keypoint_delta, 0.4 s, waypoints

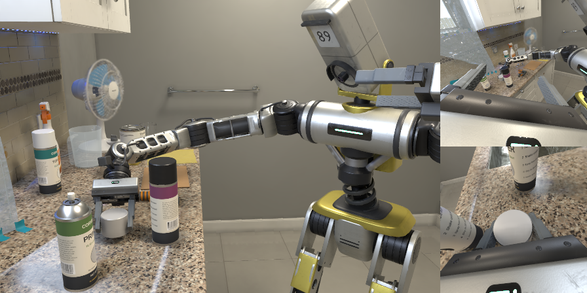R -251 417 790, 12 59 -80, -99 0 -15, 63. L 261 75 623, -77 7 64, 60 42 68, 110. Camera 464, 0 27 96, 100 0 0

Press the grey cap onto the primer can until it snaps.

R524350484439500479458500520 L500500500
